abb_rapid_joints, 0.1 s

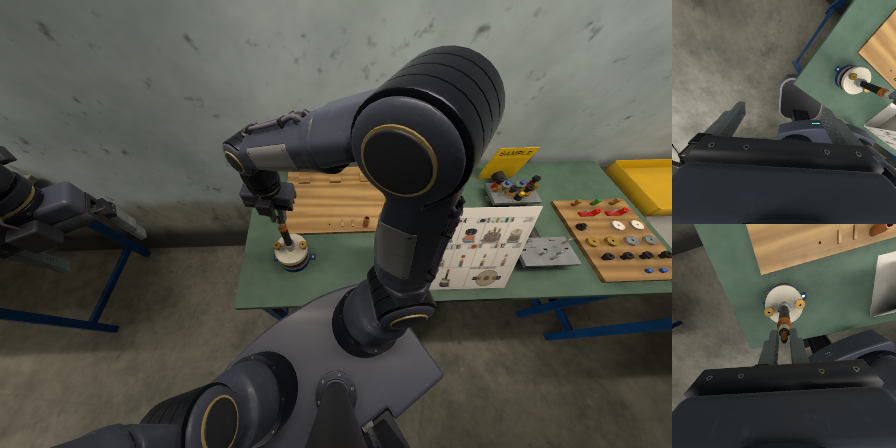R joints -65 26 -44 108 -1 60 61, 378 -73 269, 1 0 -100, -62 -79 0, 16. L joints -14 4 1 92 -19 90 16, 384 226 409, 0 0 -100, 0 -100 0, 110. Torso joints 586. Base. Head -32 59. Camera 30 -35 764, 44 -27 -86, -52 -85 0
T_ROB_R: MoveAbsJ [-64.5,26.5,-44.0,107.9,-0.8,60.0,60.9], vmax, fine, tool0;
T_ROB_R: g_MoveTo 15.6;
T_ROB_L: MoveAbsJ [-13.8,4.0,1.0,91.9,-19.4,89.5,16.0], vmax, fine, tool0;
T_ROB_L: g_MoveTo 110.0;
Set_torso [585.8];
Set_base [0.0,0.0,0.0];
Set_head [-31.6,58.9];

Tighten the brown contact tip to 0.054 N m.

T_ROB_R: MoveAbsJ [-58.8,24.5,-36.4,107.9,-4.9,60.0,36.6], vmax, fine, tool0;
Set_base [0.1,-0.1,0.0];
Set_head [-31.5,58.9];
